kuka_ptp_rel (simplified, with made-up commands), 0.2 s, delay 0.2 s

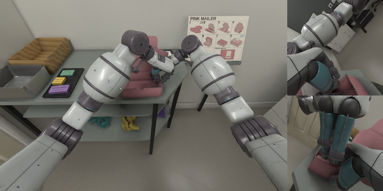R joints 80 23 -32 77 81 -88 -58, 821 -88 40, 2 13 -99, 2 99 13, 5, tips 22 43 152, 30 67 153, 6 69 153. L joints 78 13 -37 98 58 -84 -45, 761 -94 105, 34 -4 -94, 3 100 -3, 0, tips 22 -44 153, 30 -65 155, 6 -65 155. Torso joints 395. Base. Head 0 46. Camera 229 0 527, 70 0 -72, 0 -100 0

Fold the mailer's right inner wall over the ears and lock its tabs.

R: GRIP(0.0)
R: SET_thumb({thumb_x -0.3, thumb_y -1.3, thumb_z 0.7})
R: SET_index({index_x 0.2, index_y 1.5, index_z 0.9})
L: PTP_REL {A1 -0.13, A2 -0.22, A3 -0.22, A4 -0.15, A5 -0.81, A6 0.39, A7 0.60}
L: GRIP(0.2)
L: SET_thumb({thumb_x -0.5, thumb_y -1.4, thumb_z 0.0})
L: SET_index({index_x 0.0, index_y 1.2, index_z -0.4})
L: SET_middle({middle_x 0.0, middle_y 1.2, middle_z -0.5})
